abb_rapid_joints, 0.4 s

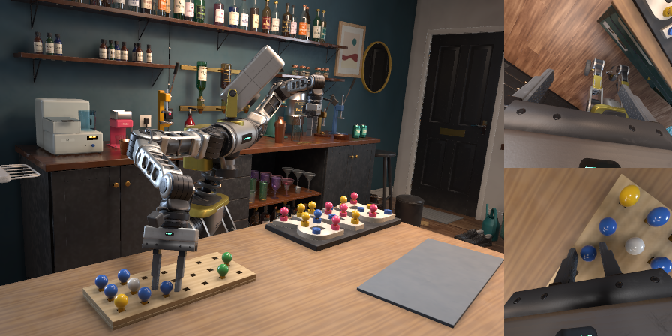R joints 75 107 -88 68 -95 62 39, 213 -784 44, 10 -36 -93, -96 -28 0, 37. L joints -16 126 48 115 -47 98 -132, 314 254 284, 0 0 -100, 0 -100 0, 110. Torso joints 371. Base. Camera 619 -1512 473, -30 93 -20, 95 31 6
T_ROB_R: MoveAbsJ [74.9,107.0,-87.9,68.2,-95.2,62.5,38.7], vmax, fine, tool0;
T_ROB_R: g_MoveTo 37.0;
T_ROB_L: MoveAbsJ [-15.6,125.9,48.2,114.6,-46.6,97.5,-132.1], vmax, fine, tool0;
T_ROB_L: g_MoveTo 110.0;
Set_torso [371.1];
Set_base [0.0,0.0,0.0];

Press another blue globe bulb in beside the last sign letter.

T_ROB_R: MoveAbsJ [74.9,107.0,-88.1,68.1,-95.1,62.3,38.7], vmax, fine, tool0;
T_ROB_R: g_MoveTo 15.9;
